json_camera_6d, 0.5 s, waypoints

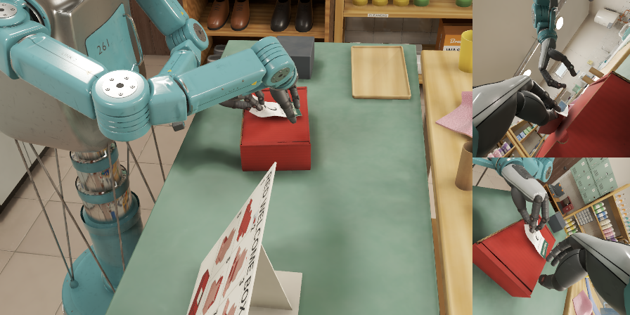R 121 -101 1230, 35 71 61, 5 -66 75, 31, tips 15 24 124, 21 70 126, 4 70 125. L 51 -122 1316, 86 40 31, -50 53 69, 0, tips 13 -41 123, 22 -46 124, 4 -49 125. Base. Camera 1690, -7 -78 -62
{"right": {"position": [0.121, -0.101, 1.230], "rotation": [-0.937, 0.230, 0.264, 0.049, -0.662, 0.748], "gripper": 0.031, "thumb": [0.015, 0.024, 0.124], "index": [0.021, 0.070, 0.126], "middle": [0.004, 0.070, 0.125]}, "left": {"position": [0.051, -0.122, 1.316], "rotation": [-0.110, 0.750, -0.652, -0.496, 0.527, 0.690], "gripper": 0.000, "thumb": [0.013, -0.041, 0.123], "index": [0.022, -0.046, 0.124], "middle": [0.004, -0.049, 0.125]}, "base": [0.000, 0.000, 0.000]}

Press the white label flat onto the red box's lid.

{"right": {"position": [0.121, -0.101, 1.230], "rotation": [-0.937, 0.229, 0.264, 0.049, -0.662, 0.748], "gripper": 0.031, "thumb": [0.015, 0.024, 0.124], "index": [0.021, 0.069, 0.125], "middle": [0.004, 0.070, 0.125]}, "left": {"position": [0.050, -0.124, 1.312], "rotation": [-0.165, 0.748, -0.643, -0.483, 0.507, 0.714], "gripper": 0.001, "thumb": [0.023, -0.055, 0.118], "index": [0.019, -0.033, 0.118], "middle": [0.004, -0.044, 0.123]}, "base": [0.000, 0.000, 0.000]}
